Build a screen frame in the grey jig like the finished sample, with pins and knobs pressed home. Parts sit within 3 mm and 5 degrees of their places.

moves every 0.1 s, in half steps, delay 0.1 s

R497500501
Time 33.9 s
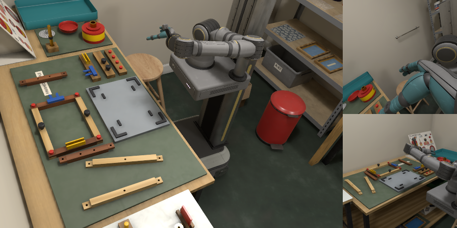C545 R505677535421540546552504586081t513490603i520589604m505590605e601671520

hold
Ri501500500
Rm501500500
Ri502500500m502500500
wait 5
B500503500
B499511501
B497522503
B495534505
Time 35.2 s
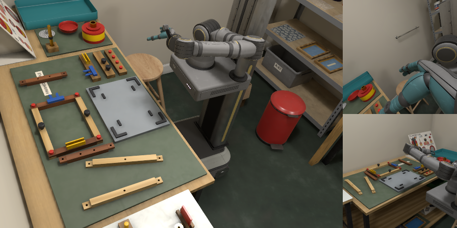C545 R507677532421540546551504586081t513490603i520589604m505590605e603671516

B494545506
B493554506
B493561507
B492566508
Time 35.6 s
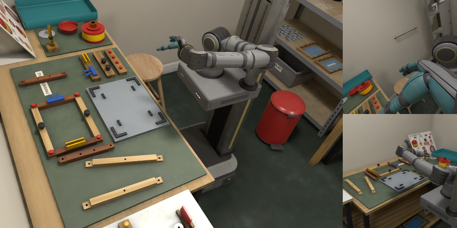C545 R519677513420540544550504587081t513490603i520589604m505590605e615671499

B491570509
B490571509
B491571509
B492568509
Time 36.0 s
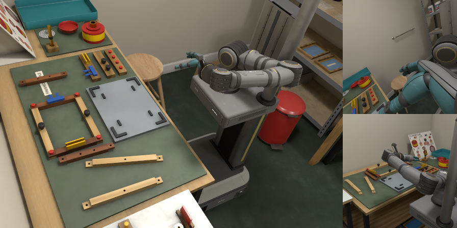C545 R537677487419540542548504588081t513490603i520589604m505590605e633671476

B492563508
B493557507
B494549506
B495539505
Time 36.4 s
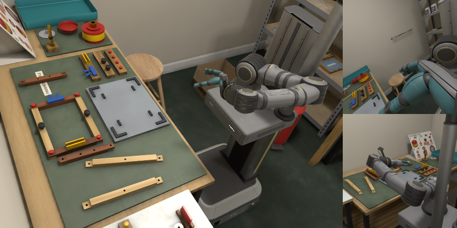C545 R551677466418539541546504589081t513490603i520589604m505590605e648671457

B496528504
B498517502
hold
hold
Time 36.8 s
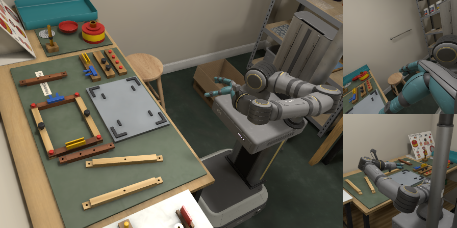C545 R557677459417540540545504589081t513490603i520589604m505590605e653671451

hold
hold
hold
hold
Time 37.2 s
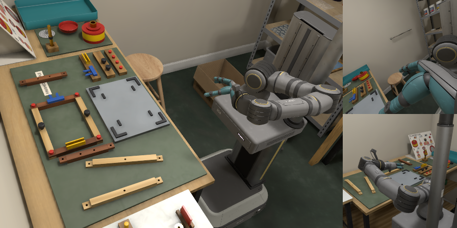C545 R556677459417540540545504589081t513490603i520589604m505590605e653671451

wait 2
R497500497497498497500
R494498489490494492500
R487496478482490485500e490474503
R481492465473484476500e483460504
R476484452464476471500e476448506
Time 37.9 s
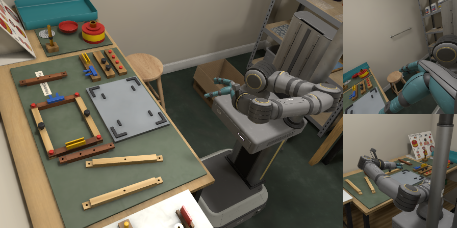C545 R556677457418545535543506590081t513490603i520589604m505590605e652668451

R470472439454468465500e469430514
R465454431444460461500e460416521
R461432425436452460500e450406528
R459400428433444468500e447398542
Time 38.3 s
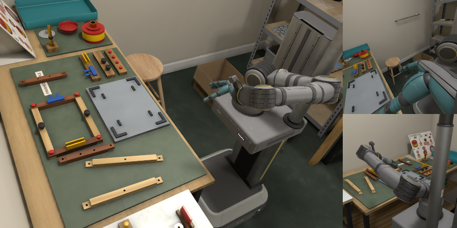C545 R552673447425565510530521593081t513490603i520589604m505590605e646656453

R469366447437444480500e456394569
R484338481448450497500e468392599
R488326519457460507500e470394626
R477334549463470511500e461400639
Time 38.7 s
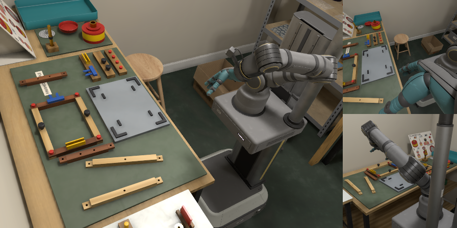C545 R548654437435569468508548587081t513490603i520589604m505590605e640640466

R449356570469478509500e437410641
R418390580474486505500e410422632
R386430578480492501500e384438616
R358474567491496496500e363454593
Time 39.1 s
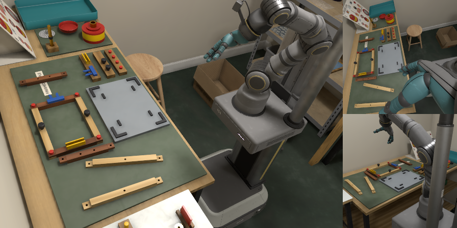C545 R542631447437559449495562578081t513490603i520589604m505590605e629627486

R337518548498500493500e347472563
R330556524510500491500
R330590496521502491500
R342614471531500493500e348526467
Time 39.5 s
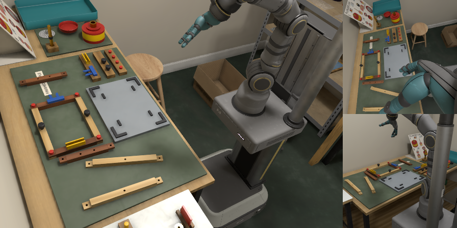C545 R519633454440561448497563577081t513490603i520589604m505590605e605624494

R358630451538500496500e362540442
R379636431545496500500e384552418
R402636417552494505500e404560405
R424628408552490510500e425564400
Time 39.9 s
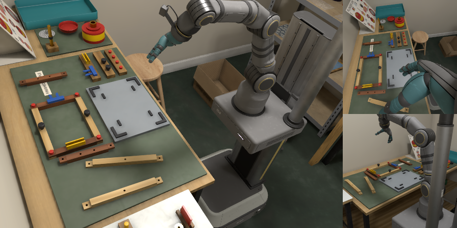C545 R497652448443572461499547588081t513490603i520589604m505590605e585631484

R444616405553488514500e447566400
R461600408549486517500e464566405
R476584411544486519500e478562412
R486568420538486519500e489556425
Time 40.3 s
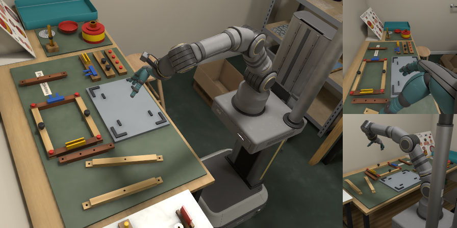C545 R488670434440577478491521597081t513490603i520589604m505590605e578641470

R493554431532486517500e496548438
R498540445525488514500e502538451
R500526461517490511500
R501514477510494506500
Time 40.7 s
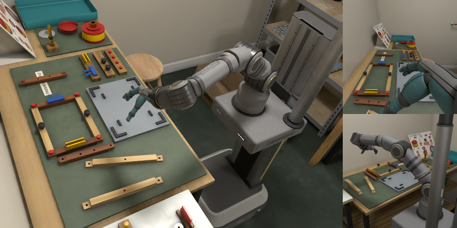C545 R487678424435575486483504598081t513490603i520589604m505590605e578647461

hold
hold
hold
hold
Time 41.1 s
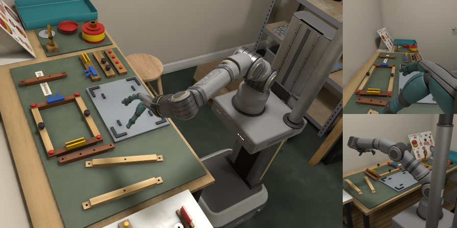C545 R487680422434574487481500598081t513490603i520589604m505590605e578649460

hold
hold
R499500504
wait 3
R499498502
hold
hold
R499500502
R499506502e500506500
R499518502e500518500
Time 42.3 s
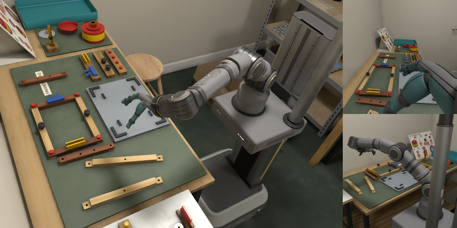C545 R487680422434574487481500598081t513490603i520589604m505590605e578648460

R499532502e500532500
R499546502e500546500
R499560502e500554500
R499570502e500558500
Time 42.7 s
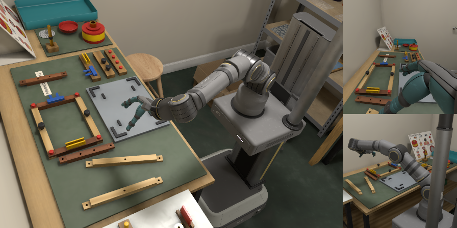C545 R487685422434574487481500598081t513490603i520589604m505590605e578654460

R499568502e500560500
R499564502e500560500
R500560500e500560500
R500560500e500560500
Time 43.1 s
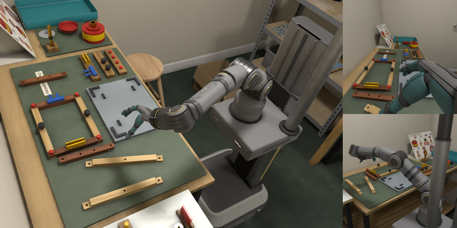C545 R487695422434574487481500598081t513490603i520589604m505590605e578663460

R500560500e500560500
R499558502e500560500
R499556502e500560500
R499556502e500560500
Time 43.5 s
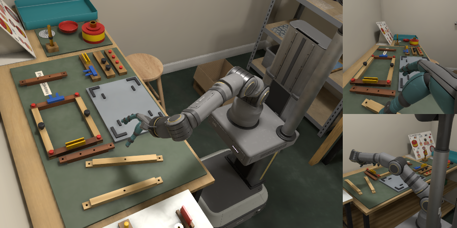C545 R487704422434574487481500598081t513490603i520589604m505590605e578672460

R499560502e500560500
R499560502e500560500
R499560502e500560500
R499558502e500560500
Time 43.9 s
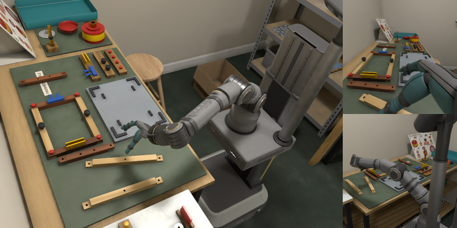C545 R487713422434574487481500598081t513490603i520589604m505590605e578681460

R499558502e500560500
R499556502e500560500
R499548502e500560500
R499538502e498552499
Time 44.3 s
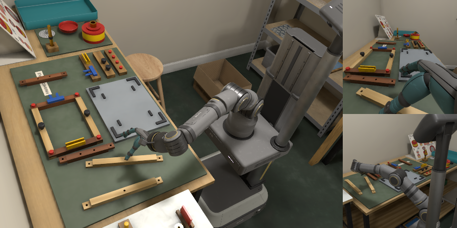C545 R487722422434574487481500598081t513490603i520589604m505590605e578690460

hold
hold
hold
hold
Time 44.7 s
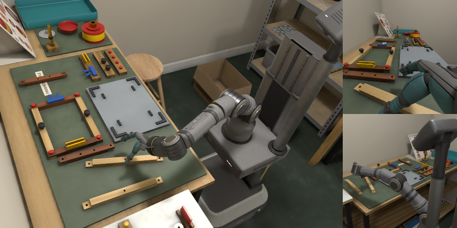C545 R487726422434574487481500598081t513490603i520589604m505590605e578695460

R499520502t500502501i500495501m500498500
R499538502t500507501i500490501m500492500
R500552504t500512501i500486501m500488500
R500554504t500512501i500488500m500488500
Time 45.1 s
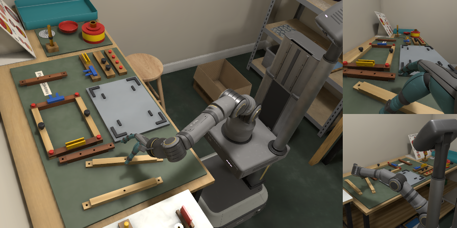C545 R487730422434574487481500598074t513494604i520579606m505583605e578694460

R500540504i500489500m500488500
Rt500506499i500496500m500489500
Rt500503498i500496500m500495500
Rt500507499i500497500m500496500
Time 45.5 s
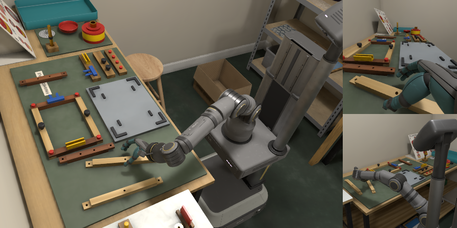C545 R487735423434574487481500598052t513505605i520570606m505570605e578694460

Rt500512500i500491499m500493499
Rt500501500i500499500m500498500
R500502500t500503500i500498500m500497500
R500512500t500504500i500496500m500496500
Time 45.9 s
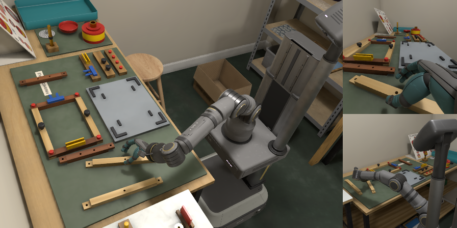C545 R487735423434574487481500598042t513511605i520566605m505566605e578694460

R499524502t500504500i500495500m500495500
R499532502t500504500i500495500m500495500
R497534501t500505500i500495500m500495500
R499528502i500495500m500495500
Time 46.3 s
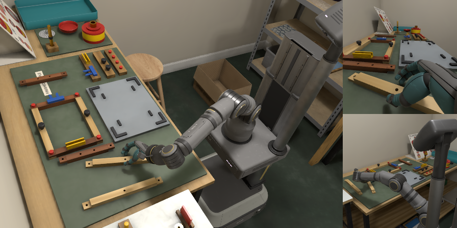C545 R487739423434574487481500598031t513516605i520560605m505560605e578695460

R499520502t500505500i500495500m500495500
Rt500505500i500495500m500495500
Rt500505500i500501500m500495500
Rt500505500i500501500m500495500
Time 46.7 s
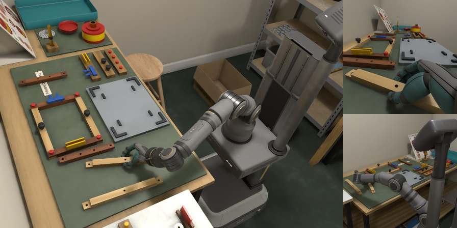C545 R487741423434574487481500598022t513521605i520556606m505555606e578695459

Rt500511497i499494498m500495498
Rt501514496i499491498m500494497
hold
Rt501515496i499492498m500492497
hold
R498496499
R498484499500498500500
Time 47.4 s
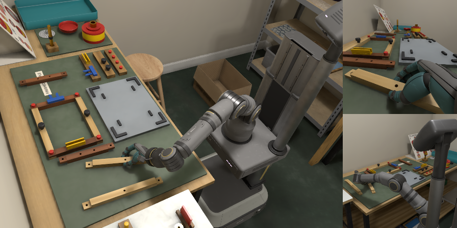C545 R487741423434574487481500598019t513522605i520554605m506554605e578695459

R497466501500494500500
R495436509500484500500
R491412518502474501500
R485402539504464501500
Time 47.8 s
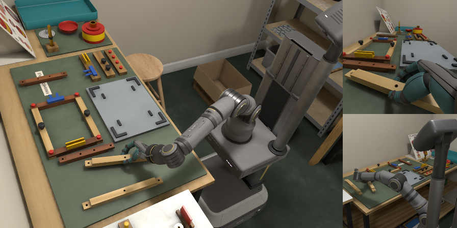C545 R486734423435574484475500597019t513522605i520554605m506554605e579692462

R479404560504456501500
R475418576504452501500
R472432583504450501500
R473448582504448501500
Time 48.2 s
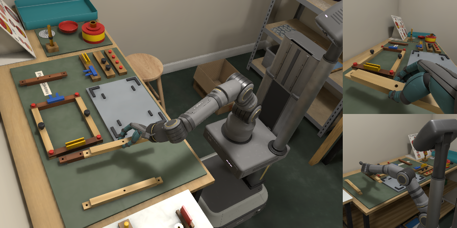C545 R483721432440574470453497588019t513522605i520554605m506554605e585681474

R472458577504448501500
R475466574504448501500
R479470571503450503500
R484476569503450503500
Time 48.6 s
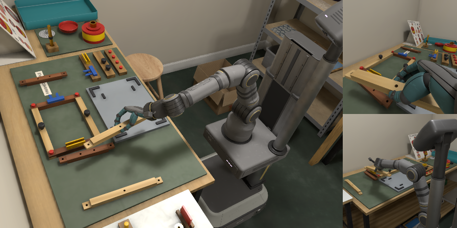C545 R479716443449574456431496572019t513522605i520554605m506554605e590675485

R489480567503450503500
R494486566503448503500
R495488567502448505500
R499492568504450506500
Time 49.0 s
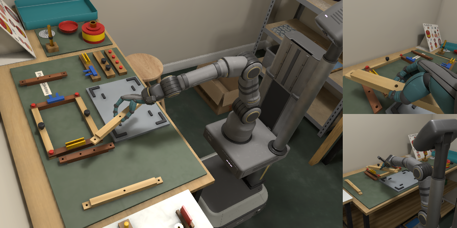C545 R478714453462575445414494551019t513522605i520554605m506554605e593673493

R503494570503450508500
R509500570502450507500
R515504572502448507500
R520508574500448506500
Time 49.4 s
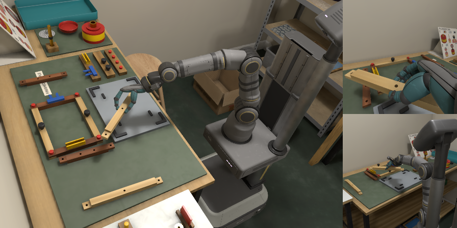C545 R480714463475575439404491528019t513522605i520554605m506554605e594672499

R524510576500448506500
R532514579499448508500
R536520583499448508500
R542526589499448508500e482512551
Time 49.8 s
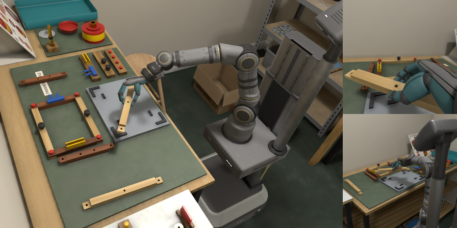C545 R485716475490574434401488502019t513522605i520554605m506554605e592673505

R547530595499448508500i500494499
R550534603500448506500
R554538609500448506500
R551546612499448504500
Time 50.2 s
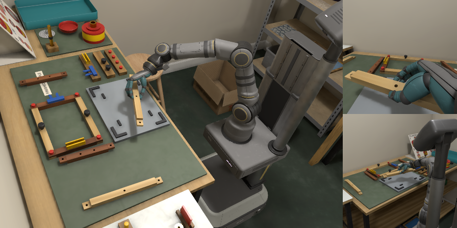C545 R493721489505574433404484476019t513522605i520554606m506554605e589676513

R545554610499452504500
R532558588499460502500
R521558562499470502500
R510542534
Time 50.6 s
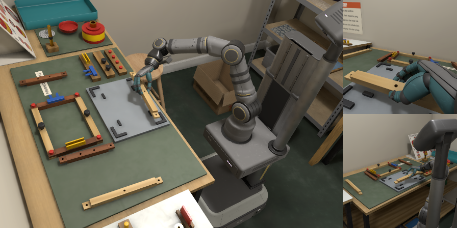C545 R499729504518574435413482455019t513522605i521554606m506554605e583682523

R505524515500490500500
hold
hold
Rt502515496i499493498m499492497
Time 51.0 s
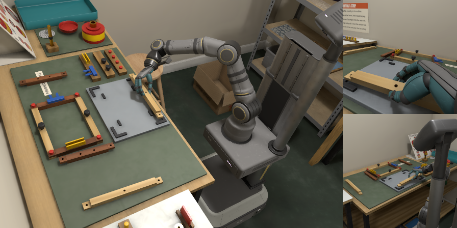C545 R500732506521574436415482451019t513522605i521554606m506554605e582683525

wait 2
R500500500
hold
R501500498
hold
R499500497
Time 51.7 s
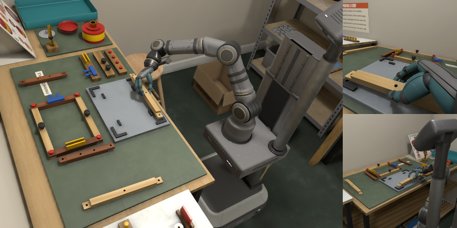C545 R500732506521574436415482451019t514522605i521554606m506554605e582683525

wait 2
Rm499493497
Rt501515496
Rt500515496
hold
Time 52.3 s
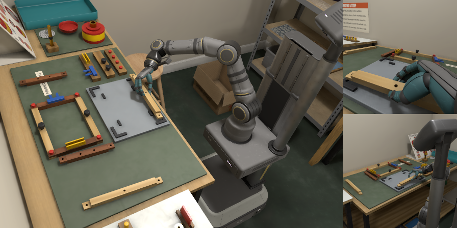C545 R500732506521574436415482451019t513522605i521554606m505554605e582683525

hold
Rt500515495
hold
hold
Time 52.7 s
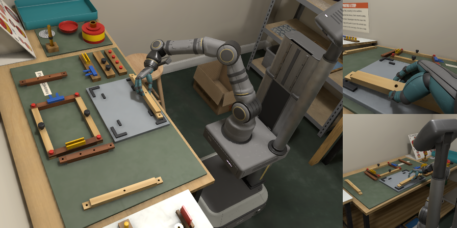C545 R500732506521574436415482451019t512522604i521554606m505554605e582683525

hold
R500502500497504497500
R498506499494506493500
R498508499494508493500
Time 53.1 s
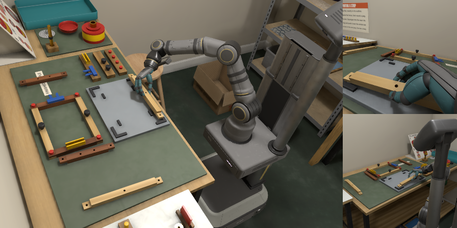C545 R500733506521573435414483452019t512522604i521554606m505554605e582683525

R498510499
R500514500
R500518500
R501516498
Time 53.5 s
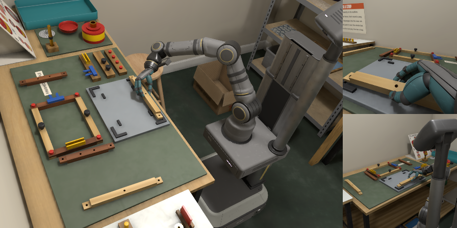C545 R500735505521571433412483455019t512522604i521554606m505554605e582684526

R501510496
R501508496498500499500
R503506497496498499500
R504504501
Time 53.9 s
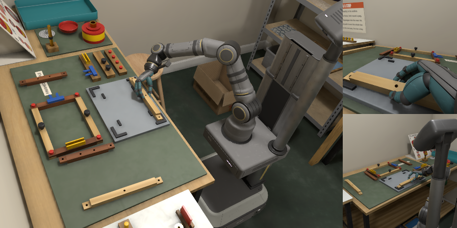C545 R500736505521571433412483455019t512522604i521554606m505554605e581684526

R504502501499500497500
R502504501504500489500
R498506499510500480500
R493508497515500473500
